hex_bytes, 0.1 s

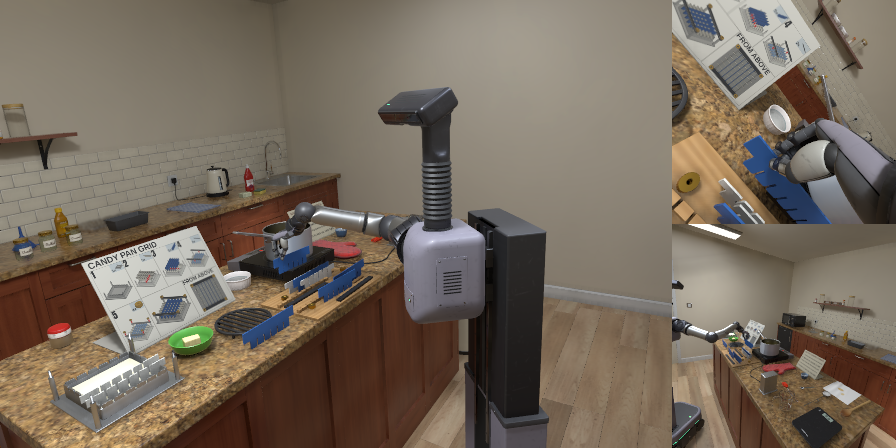R -232 508 1524, -9 99 6, -85 -11 52, 0, tips 13 34 104, 19 44 105, 4 44 105, -8 36 47. Base. Camera 657, -2 26 97, 100 8 0

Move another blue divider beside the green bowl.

90D7DB7D57F97F780EFFF800800800800800800800800800800800800800800800
